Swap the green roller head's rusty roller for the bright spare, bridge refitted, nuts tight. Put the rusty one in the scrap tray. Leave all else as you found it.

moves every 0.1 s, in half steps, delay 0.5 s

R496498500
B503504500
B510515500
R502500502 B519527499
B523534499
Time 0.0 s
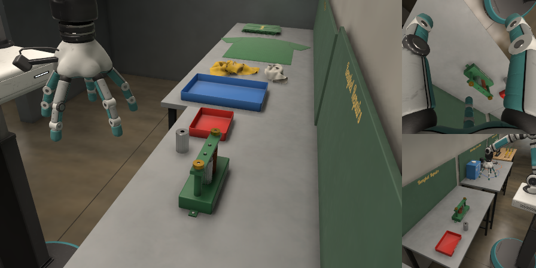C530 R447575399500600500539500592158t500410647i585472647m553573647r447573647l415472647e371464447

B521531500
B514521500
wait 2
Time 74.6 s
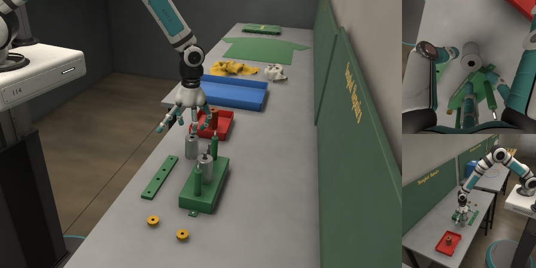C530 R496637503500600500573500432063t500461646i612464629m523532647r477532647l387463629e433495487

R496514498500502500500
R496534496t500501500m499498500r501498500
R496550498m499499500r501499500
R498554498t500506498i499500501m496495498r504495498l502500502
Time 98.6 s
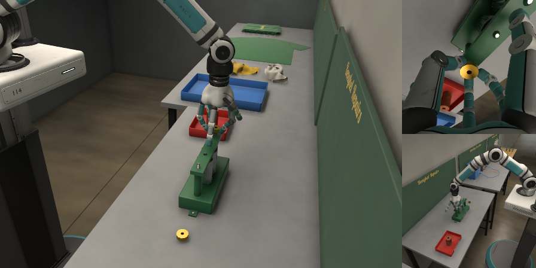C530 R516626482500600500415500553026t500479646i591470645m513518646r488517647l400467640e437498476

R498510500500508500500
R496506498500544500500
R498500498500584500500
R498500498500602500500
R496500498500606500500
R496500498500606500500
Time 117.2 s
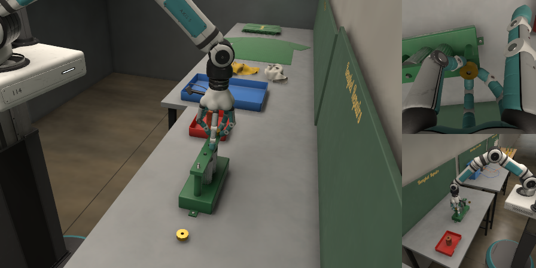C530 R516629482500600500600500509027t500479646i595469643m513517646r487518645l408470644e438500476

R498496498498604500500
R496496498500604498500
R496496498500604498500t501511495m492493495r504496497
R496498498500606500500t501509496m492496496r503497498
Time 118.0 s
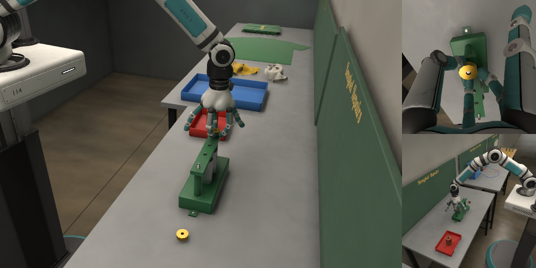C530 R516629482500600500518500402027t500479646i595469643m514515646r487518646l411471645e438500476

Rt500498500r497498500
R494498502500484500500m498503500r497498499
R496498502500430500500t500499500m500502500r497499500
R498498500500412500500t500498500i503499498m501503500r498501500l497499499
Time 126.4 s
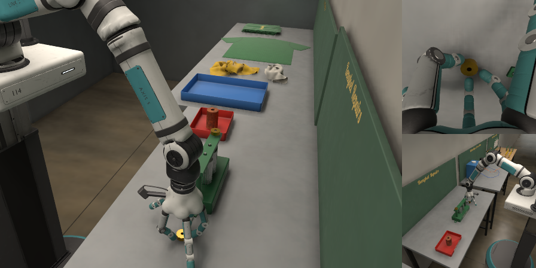C530 R494661405500600500586500551037t500474645i612464630m516522646r484522646l388464630e439518433

Rt500504500m497496500r503496500
Rt500504500m497496500r503496500
Rt500502500m497496500r503496500
Rt500502499m498498499r501498499
R496500500t500507496i496501503m496494496r504495496l500499500
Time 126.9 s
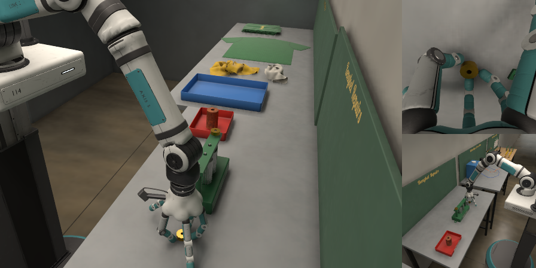C530 R494663405500600500586500551036t500474646i612464629m515521647r485521647l389464631e439519433

Rt500512493i494502505m494491494r506492494l503501503
Rt500513493i494502505m494491494r507491494l506502505
R498498500t500512494i494502505l507503506
Ri494502505l506502505
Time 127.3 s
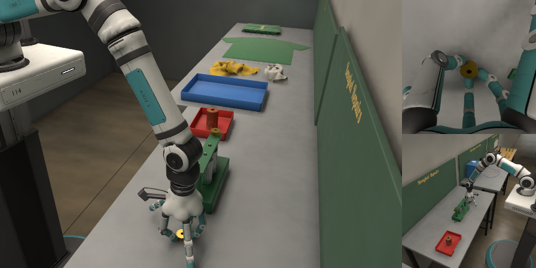C530 R494663405500600500586500551028t500477647i612464629m513518647r487517647l389464631e439519433

Ri494502504l506502504
Ri494502504l504501503
Ri493502504
R498494500i493502504l503501502
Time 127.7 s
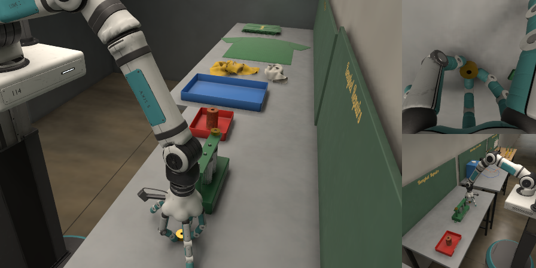C530 R494663405500600500586500551026t500479646i607465634m512517646r488517646l393465635e439519432

R498484500i493502504l501500501
R498466500500496500500i494502503
R500440502500468500500i495502503l501500500
R500416506500440500500
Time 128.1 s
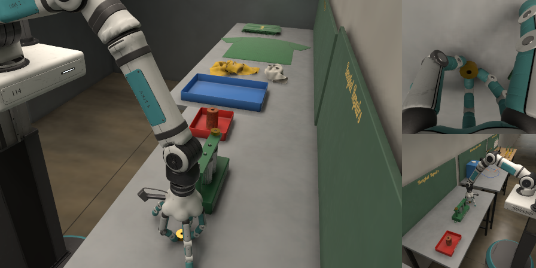C530 R494663405500600500586500551026t500479646i600468639m512517646r488517646l399467639e439519432

R503400514500422500500
R504396524500412500500l503501502
R509398539500410500500i499500500l505502503
R513406553500410502500
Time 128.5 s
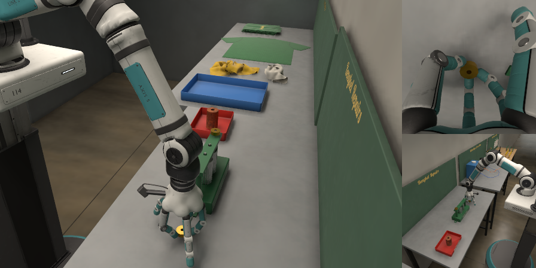C530 R494658405500600500584500554026t500479646i592470643m512517646r488517646l401468641e438516433

R518418567500410502500l502501501
R523434578502410500500
R524460584502416500500l501500500
R521484580500426500500
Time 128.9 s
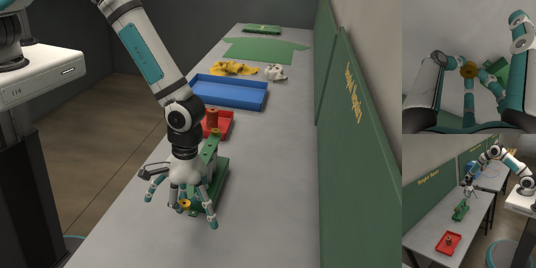C530 R495640408500600500546500589026t500479646i590471645m512517646r488517646l403468641e433502438

R514508557500442500500l502501501
R508522533502460500500l503501501
R501518512502478500500
hold
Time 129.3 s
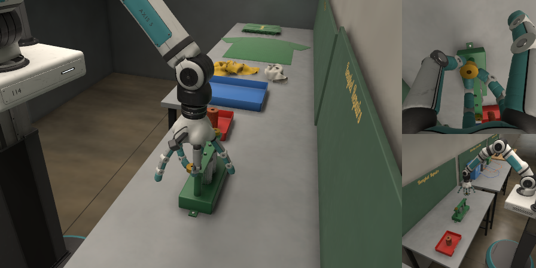C530 R500621425500600500471500596026t500479646i589471645m512517646r488517646l407470644e428491448

hold
hold
hold
R498500500
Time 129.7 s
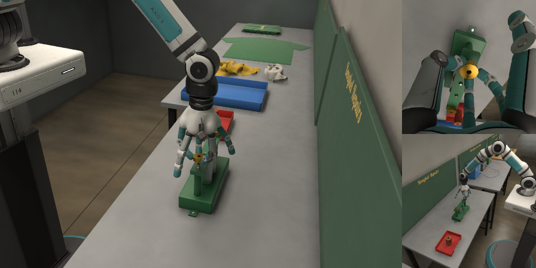C530 R503624436499600500437500578026t500479646i589471645m512517646r488517646l410471645e430491454

R498502500
R498508500
R496512498
R496508498
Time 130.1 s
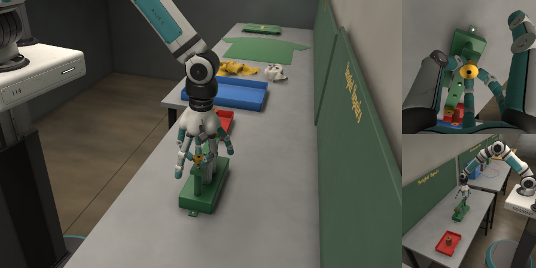C530 R503624436500600500436500577026t500479646i589471645m512517646r488517646l411471645e430492454

hold
hold
hold
R498504500
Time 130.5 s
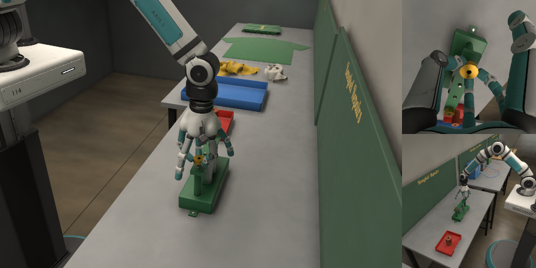C530 R503626436500600500436500577026t500479646i589471645m512517646r488517646l411471645e431492454

R498510500500508500500
R498508500500544500500
R498502498500584498500
R498500498500602498500r504491496
R498500498500606500500
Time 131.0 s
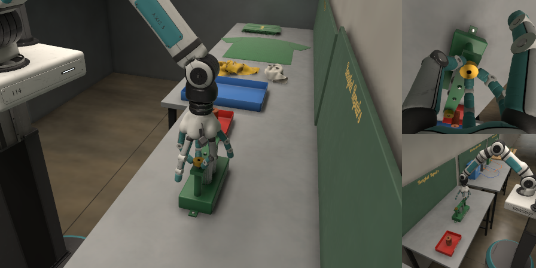C530 R503626436500600500436500577026t500479646i589471645m512517646r488517646l411471645e432493454

R498500498500606500500
R498500500500606500500
R498500500500606500500
R498500500500606500500
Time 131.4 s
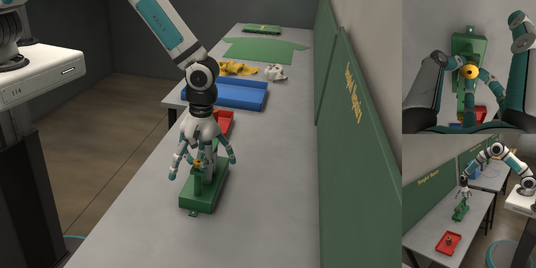C530 R503628436500600500464500593026t500479646i589471645m513517646r489517646l411471645e432494454

R498500500500608500500
R498500500500608500500
R498500500500606500500
R498500500500606500500
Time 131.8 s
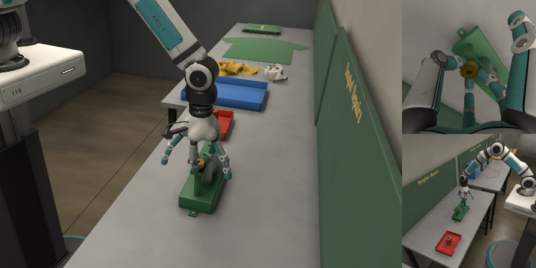C530 R503628436500600500541500591026t500479646i589471645m513517646r488517646l411471645e432494454

R498500500500606500500
R498500500500606498500
R498500500500606498500
R498500500500606500500
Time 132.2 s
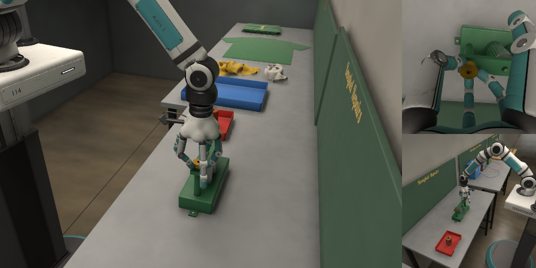C530 R503628436500600500590500543026t500479646i589471645m512517646r488517646l411471645e432494454

R498500500500606500500
R498500500500608500500
R498500500500608498500
R498500500500606498500
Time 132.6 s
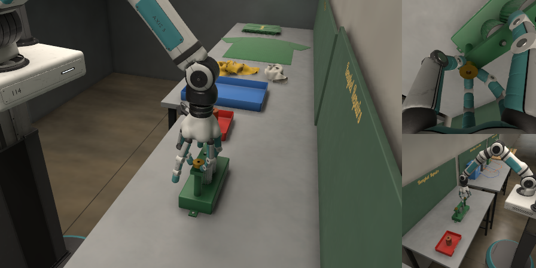C530 R503628436500600500590500457026t500479646i589471645m512517646r487516646l411471645e432494454

R498500500500606500500t500509496m497493497r505493496
R498500500500606500500t500503499m499498499r502498499
R498500500500596500500t500499500m500501500r499500500
R498500500500526500500r499500500
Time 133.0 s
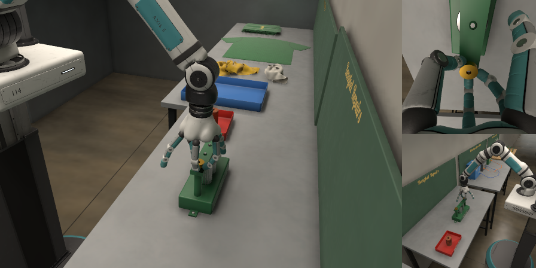C530 R503628436500600500542500409026t500479646i589471645m512517646r487517646l411471645e432494453

R498500500500446498500t500499500m500500499r499500500
R498498500500404498500t500499500m501500500
R498496500500396500500t500497500i502500499m502501500r499503500l498500499
R498496500500394500500m502502500
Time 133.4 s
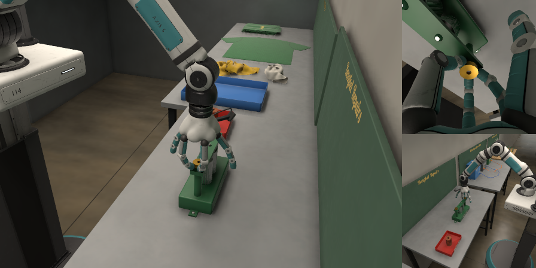C530 R503628436499600500464500407026t500479646i589471645m512517646r487517646l411471645e432494453

R498496498500394500500m501501500r499502499
R496496498500396500500i506498497m501501500r499502500l494498497
R496498498500396500500i511496494m501501500l487495492
R496498500502394500500t500499500i513495492l485494490
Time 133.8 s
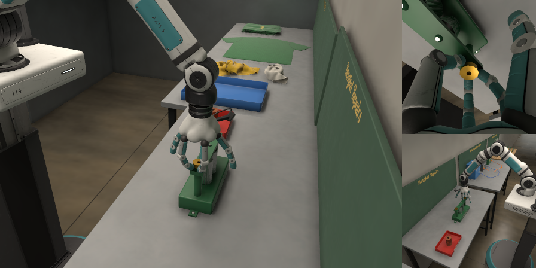C530 R503628436500600500474500403030t500477646i589471645m513519646r485518647l411471645e432494454

R498498500502394500500i512496492l485495490
R498498498500396500500i511496492l489497492
R498498498500396500500i508497493m501500501l494498495
R498498500500394500500i506498495l498499498
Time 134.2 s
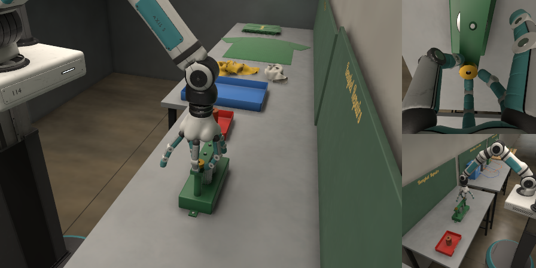C530 R503628436500600499551500414035t500474646i591471644m514521646r485521646l408471644e432494454

R496498500500394500500l498499497
R496498500500396500500i504499497
R498498500500396500500i502500498l497499497
R498498500500394500500i501500499
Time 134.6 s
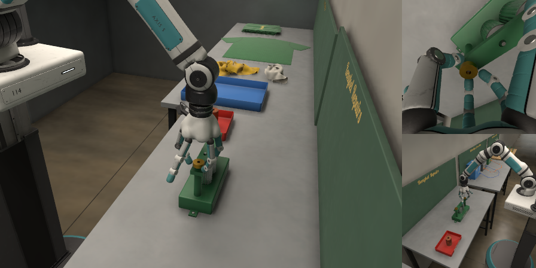C530 R503628436500600500597500476037t500473646i607465634m515521646r484521647l390464632e432494454

R498498498500394500500
R498498498500396500500i502499498l496499496
R496498498500396500500l497499497
R496498500502394500500
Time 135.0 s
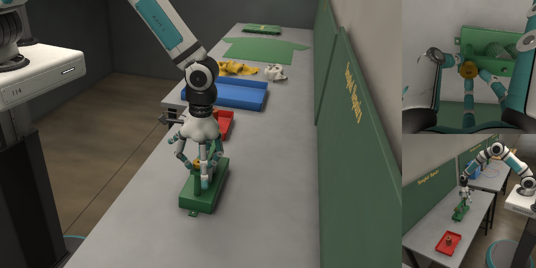C530 R503628436500600500585500553037t500473646i612464630m516522647r484521647l390464632e432494454

R498498500502394500500
R498498498500396500500m499499500r501499500l498500498
R498498498500396500500t500503501m497496500r503496500
R496498500500396500500t500504501m496495500
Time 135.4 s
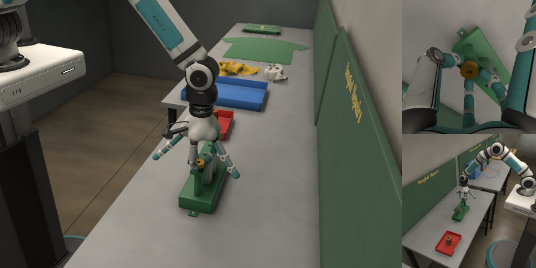C530 R503628436500600499522501598037t500473646i611464631m516522647r484521647l389464631e432494454

R496498500500426498500t500504500m496495499r503496500l498499498
R498498500500470498500t500506500m496495500r503496500
R498498498t500506500m500499499r503496500
R498498498500500500500t500504498m498495497r502497498
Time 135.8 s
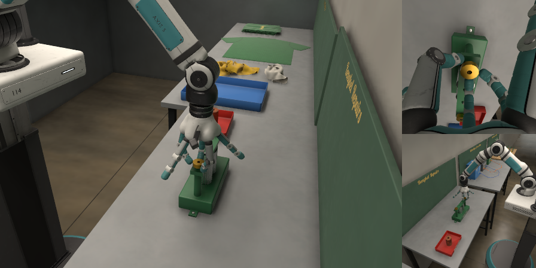C530 R503628436499600500445500584037t500473646i613463629m516521647r484521647l389464631e432494454

Rt500508495i497501503m495491494r505493495l501500501
R498498498500532500500t500510494i494502506m493488494r507492494l505501504
R498498498500576500500t500508495i492503507m495490495r506493495l507502506
R498496498500598500500t500508495i493502506m494491495l507502506
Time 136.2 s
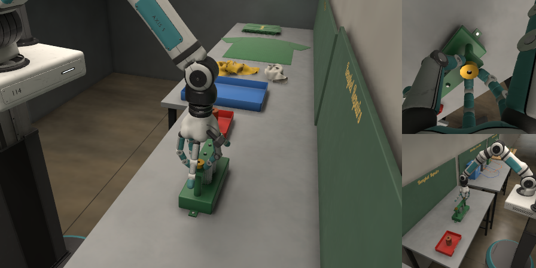C530 R503628436500600499410500544029t500477647i613463629m512519648r487518647l389464631e432494454

R498496498500604500500t500510495i494502505m493490495r505491496l506502505
R498496498500606498500t500512494i494502504m491489494r505490495
R496496498500606498500l503501502
R496496500500606500500
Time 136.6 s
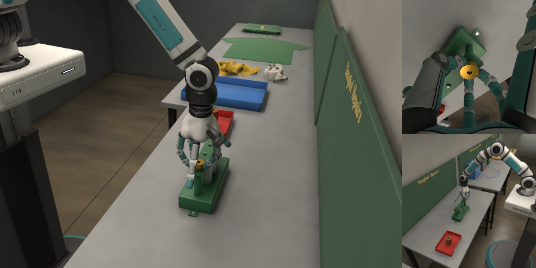C530 R503628436500600499415500553027t500479647i610464632m512518647r488517647l390464632e432494454

R498496500500604500500i495501503r506491494l501501501
R498498500500604500500i494502503l503501502
R496496500500606500500
R496496500500606500500i496502502m492490494l501500501
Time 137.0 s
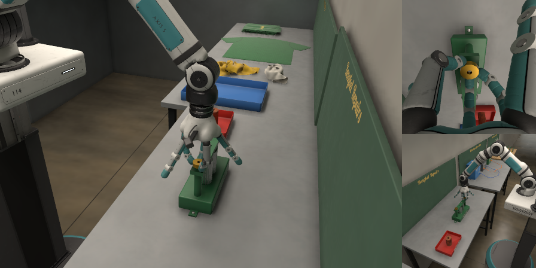C530 R503628436500600500475500597026t500479646i602467638m513517647r489517646l398467638e432494454

R496498500500606500500i495502502r506491495l501500500
R496496500500604500500
R498496500500604500500l499500499
R498498500500606500500
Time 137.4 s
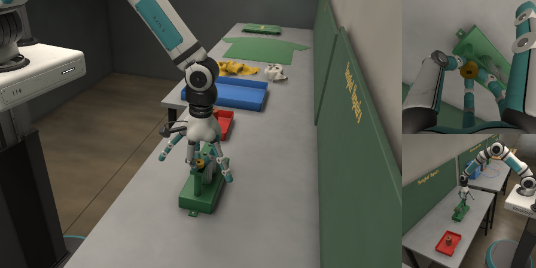C530 R503628436500600500552500586026t500478646i596469642m512517647r488516646l400468640e432494453

R498496500500606500500
R498496500500606500500
R498496500500606500500
R498496500500604500500
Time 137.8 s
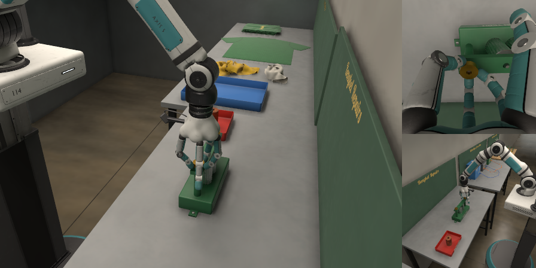C530 R503628436500600500597500523026t500479646i590471644m512517647r488517646l405469643e432494453

R498496500500604500500
R498496500498606500500
R498496500498606498500
R498496500500606498500t500511494m493490494
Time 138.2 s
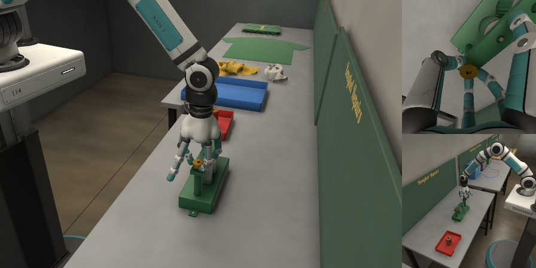C530 R503628436500600500584500446026t500479646i589471645m511517647r488516646l405469643e432494453

R498496500500606498500t500505497m497495497r503496497l498499499
R500498500500604500500t500499500m500499500r500499500l499500500
Rm500501500r499500500
R498496500500474500500t500499500r499500500
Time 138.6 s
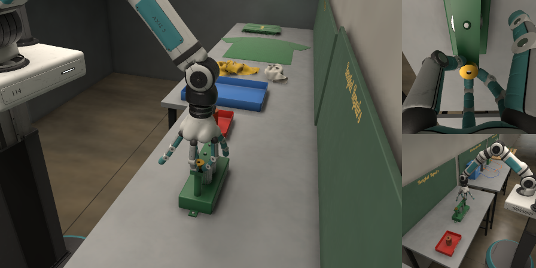C530 R503628436499600500530500405026t500479646i589471645m511517647r488517646l405469643e432494454

R498498500500414500500t500499500m500501499
R498498500500396500500t500498500i503499499m502501499r499501499l497499498
R498498498502394500500t500496500i504499498m504503499r499504499l496498497
R498498498502394500500t500497500r499504499
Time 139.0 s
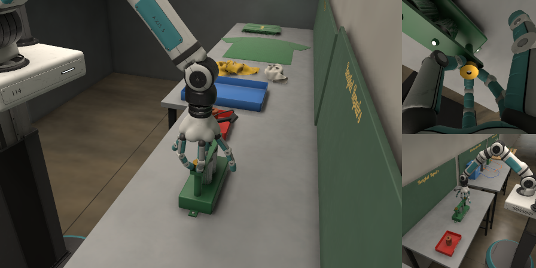C530 R503628436500600500444499417028t500478646i589471645m512518647r487518647l405469643e432494454

R496498498500394500500i502499499m502502500
R496498500500396500500i510497494r499501500l494498496
R496498500502396500500i512496493l489497493
R498498498502394500500i512496492m500499500l484495488
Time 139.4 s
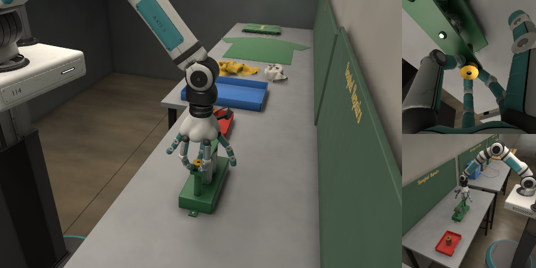C530 R503628436499600499486499401031t500477646i590471644m513520647r485519647l406470644e432494454

R498498498500394500500i510496493
R498498500500396500500t500499500i508497493l493498494
R496498500500396500500i506498495l496499497
R496498498500394500500l496499496
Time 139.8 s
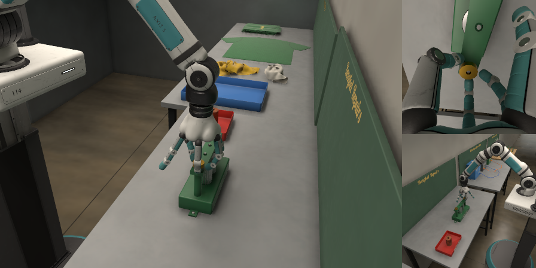C530 R503628436500600499561500421038t500474646i595469642m516523647r484522646l406469644e432494454

R498498498500394500500i504499496l493498494
R498498500502396500500i502499498
R496498500502396500500l496499496
R496498498500394500500l497499497
